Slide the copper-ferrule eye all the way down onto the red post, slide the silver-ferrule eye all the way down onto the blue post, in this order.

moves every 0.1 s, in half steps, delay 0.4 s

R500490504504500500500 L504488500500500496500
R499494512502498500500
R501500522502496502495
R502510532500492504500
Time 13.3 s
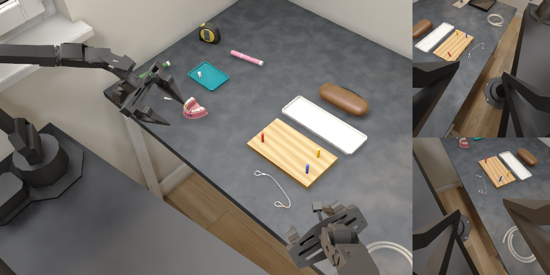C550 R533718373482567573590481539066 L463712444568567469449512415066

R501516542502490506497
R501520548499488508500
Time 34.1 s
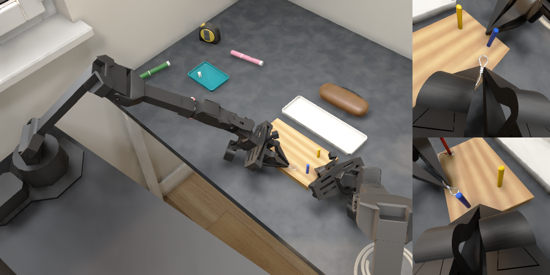C550 R551768437464564567588500547000 L531768441567570474467498406005

L526474478
L521476483500508496500
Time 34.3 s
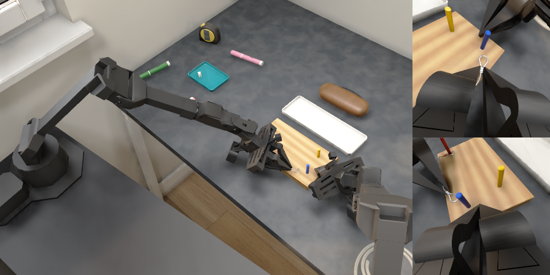C550 R551768437464564567588500547000 L532768438566569472463498407005

L517476487
hold
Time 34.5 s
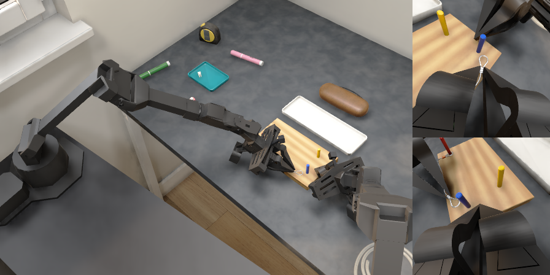C550 R551768437464564567588500547000 L534768437566569470460498408005

hold
L511476491498502494500
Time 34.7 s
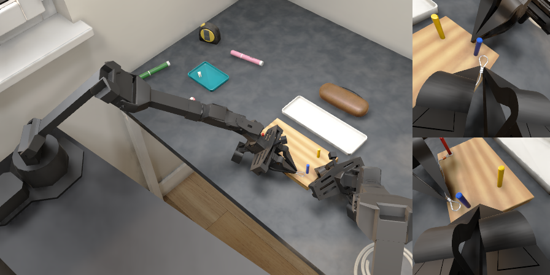C550 R551768437464564567588500547000 L535768436565569468458498409005

hold
hold
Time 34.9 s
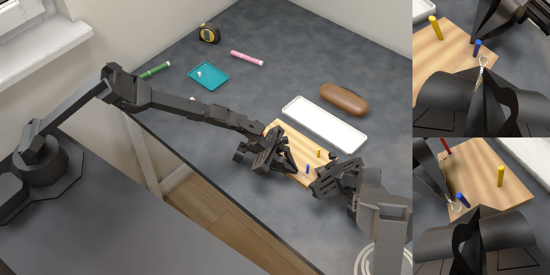C550 R551768437464564567588500547000 L535768435564569468457498410005

hold
hold
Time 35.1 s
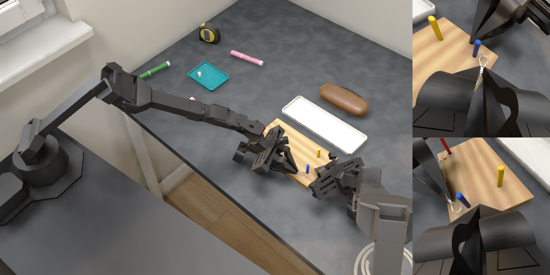C550 R551768437464564567588500547000 L535768435564569468457498410005

hold
L515454491497498490500
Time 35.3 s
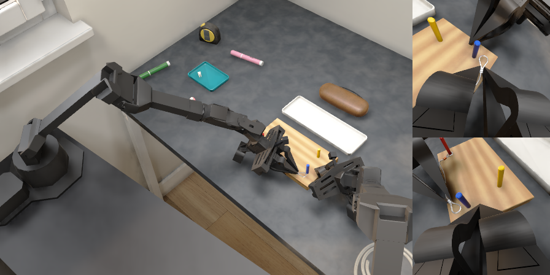C550 R551768437464564567588500547000 L536768435565569467457498410005

L519432489491496483500
L517416491485494479500
L514404495482492477500
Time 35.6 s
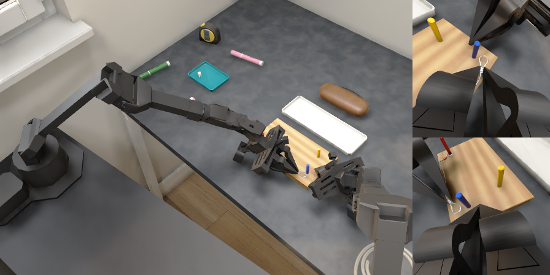C550 R551768437464564567588500547000 L536768435565569467457498410005

L514398501480492477500
L514408505479490479500
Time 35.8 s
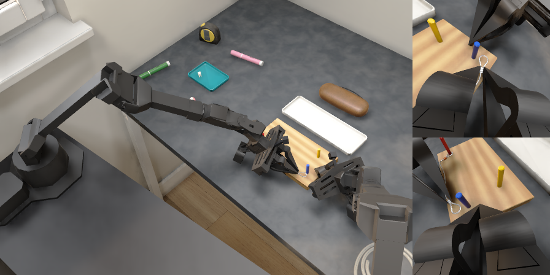C550 R551768437464564567588500547000 L536768435565568467457497410005

L518436505483490485500
L522462503489488489500
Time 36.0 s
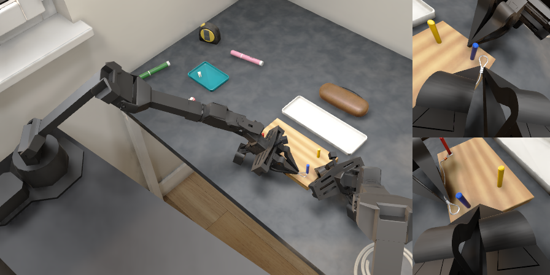C550 R551768437464564567588500547000 L536766434568565465458496409005

L526472504493488491500
L526476506497490492500
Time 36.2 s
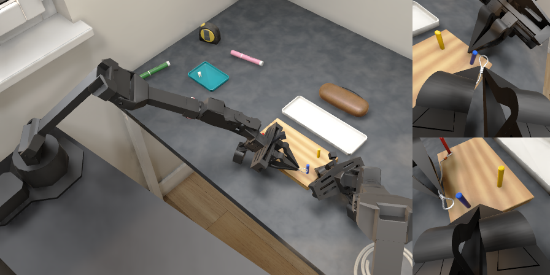C550 R551768437464564567588500547000 L536762435571560464460493409005

L522480501
hold
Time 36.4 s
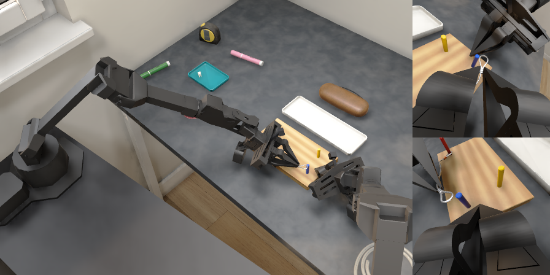C550 R551768437464564567588500547000 L537761436574557463462490408005

hold
L514474495
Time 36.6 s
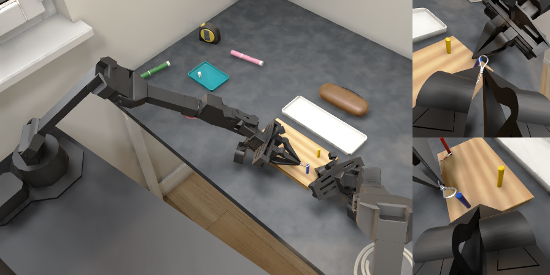C550 R551768437464564567588500547000 L538760437575556465466489407005

hold
hold
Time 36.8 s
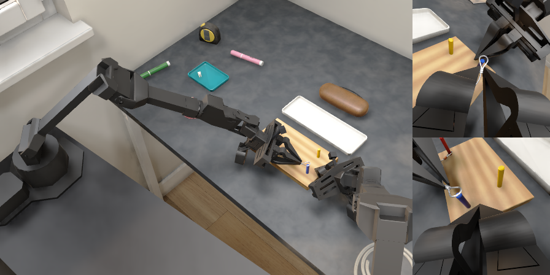C550 R551768437464564567588500547000 L538761437576555466467488406005

hold
L513480491
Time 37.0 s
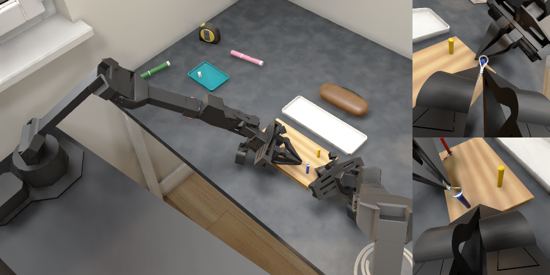C550 R551768437464564567588500547000 L539761437576555466467488406005

L515484491
L515492491506500500500
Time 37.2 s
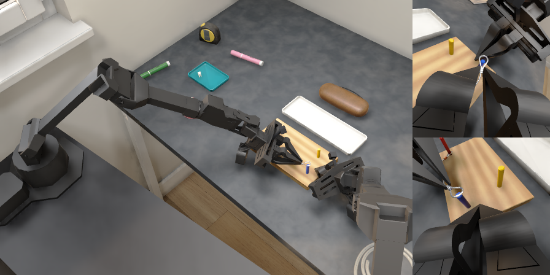C550 R551768437464564567588500547000 L539761437576555466467488406005

L513496493512502507500
L510500495519502513500
L506504498525506520500
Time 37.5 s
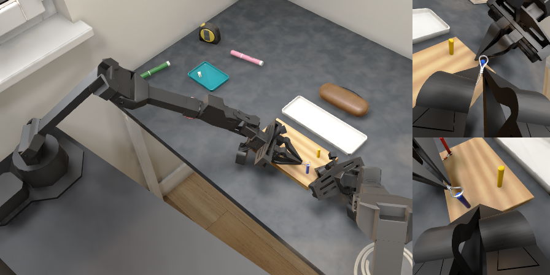C550 R551768437464564567588500547000 L539761437576555466467488406005

L506504498531506522500
L506504502532506524500
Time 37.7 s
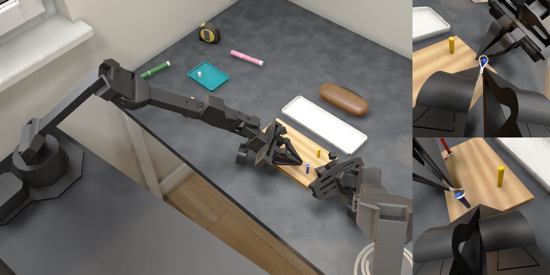C550 R551768437464564567588500547000 L539762437576556467468488406005

L508502501529506516500
L510500499
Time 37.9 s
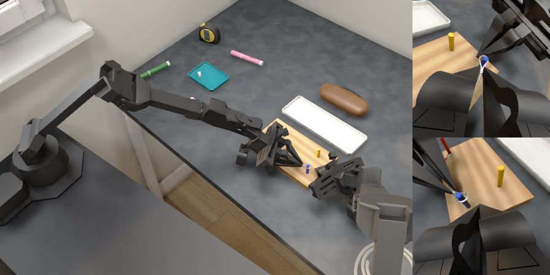C550 R551768437464564567588500547000 L539764437573561469469489406005

hold
hold
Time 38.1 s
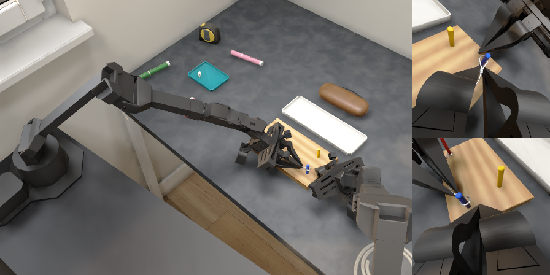C550 R551768437464564567588500547000 L539766438568568472470491405005

hold
hold
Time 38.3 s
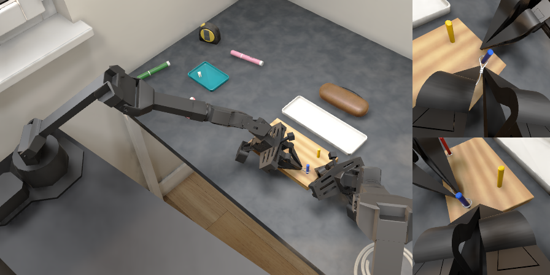C550 R551768437464564567588500547000 L538768438562575477470496405005

L510484495500500496516
hold
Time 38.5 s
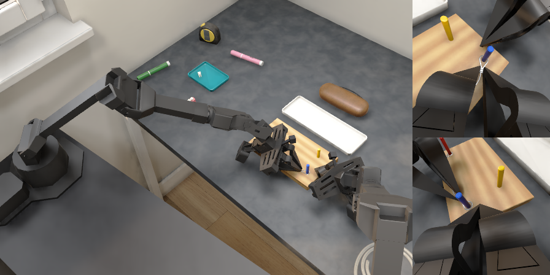C550 R551768437464564567588500547000 L538770438561577480468500405005

hold
hold
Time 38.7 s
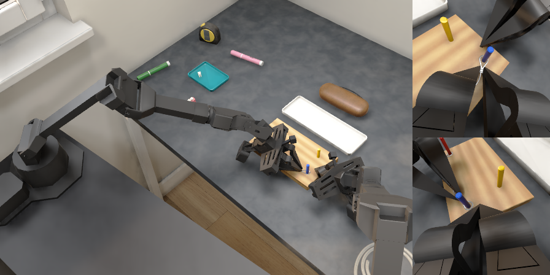C550 R551768437464564567588500547000 L538770438561577480468500405005

R504478494500500498500 L506458502500500494504
R506424496504504498500 L498416506499498488500
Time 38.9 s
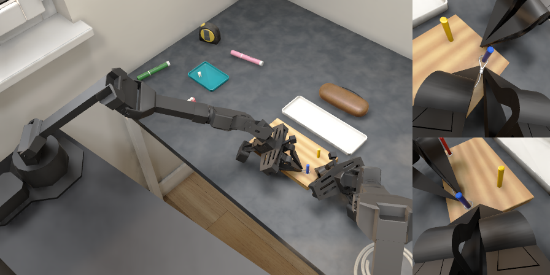C550 R551768437464564567588500547000 L538770438561577480468500405019

R507376484506510496500 L479374513497494484500
R508340470508516497500 L463336516493490480500
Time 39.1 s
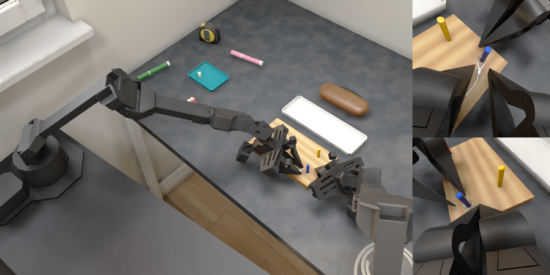C550 R551768437464564567588500547000 L539770438561577480468500405021

R505340448508520495514 L445326514491486477503
R499368422506524496500 L423346511491486477500
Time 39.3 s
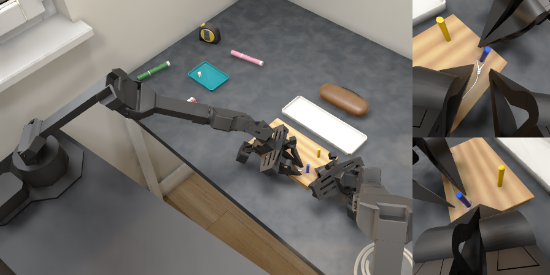C550 R551768437464565567588500547000 L539770438561577480468500405025

R496396406504524496513 L407374506491486479503
R493418399502524498500 L402392503489486481500
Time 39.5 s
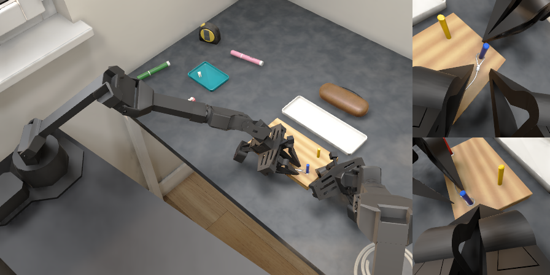C550 R551764435465566567589502545000 L536767438561577479468500405025

R494434405502522498506 L410408502489484483500
R493446417502518498500 L426422499491486485500
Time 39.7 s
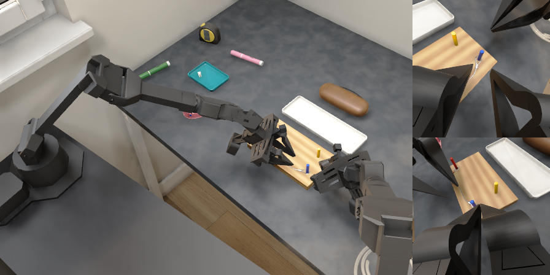C550 R552752432470565569592501539013 L532756439564574480471500404028

R494458441502514498500 L448436499493488487500
R496468466504508498500
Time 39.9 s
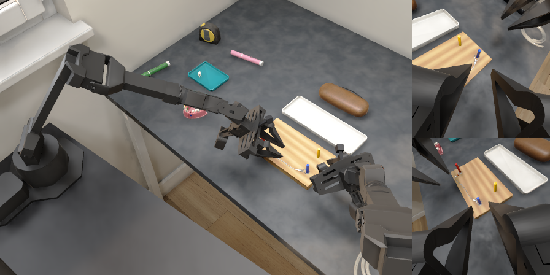C550 R552745424475566571594500533026 L524748439568571481473499404031

hold
hold
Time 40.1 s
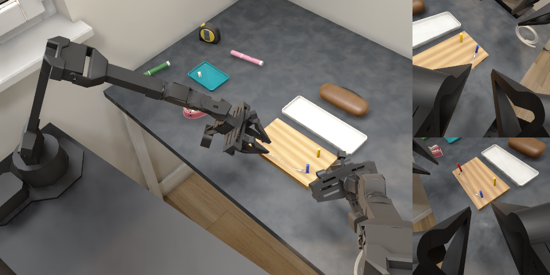C550 R552741418479566572596500528032 L518744439570569481475498403031

L502464498
hold
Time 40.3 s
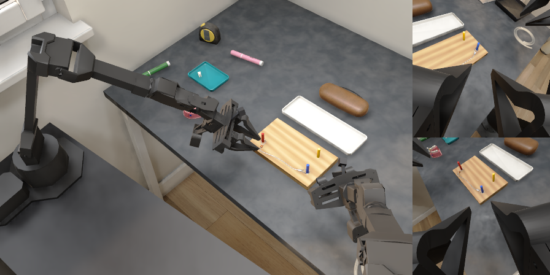C550 R551738410483567572597500523032 L510740439572567482479497402031

hold
hold
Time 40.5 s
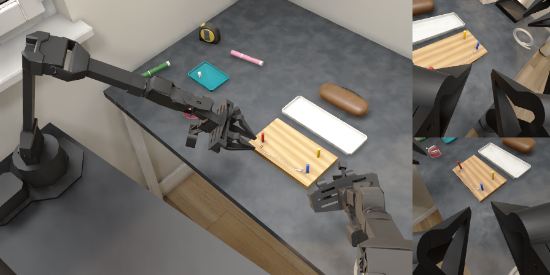C550 R551738408484567572598499522032 L509740439573566483481495402031

hold
hold
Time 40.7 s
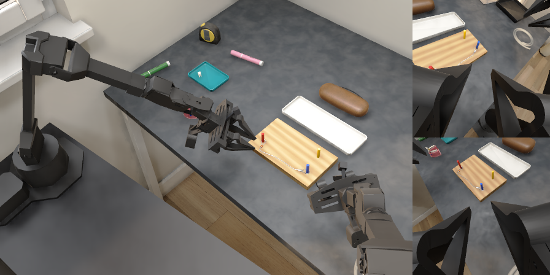C550 R551738408485567572598499521032 L509740439573566483481495402031

hold
hold
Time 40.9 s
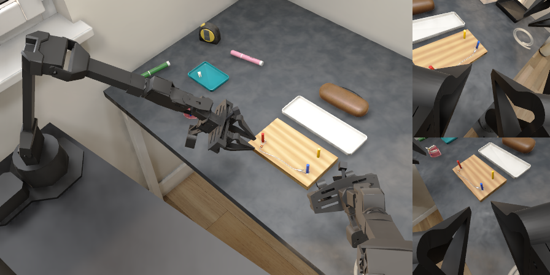C550 R551738408485567572598499521032 L509740439573566482481495402031

hold
hold
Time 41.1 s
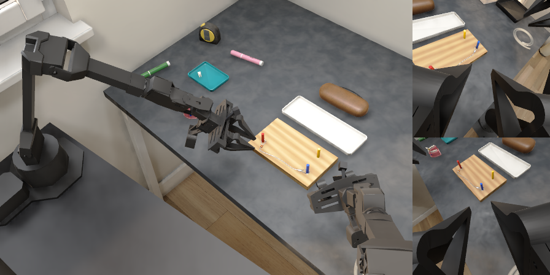C550 R551738408485567572598499521032 L509740439573566482481495402031

hold
hold
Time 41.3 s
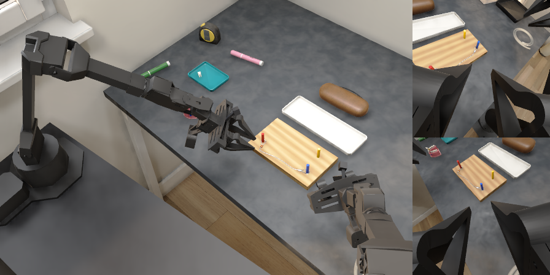C550 R551738408485567572598499521032 L509740439573566482481495402031

done
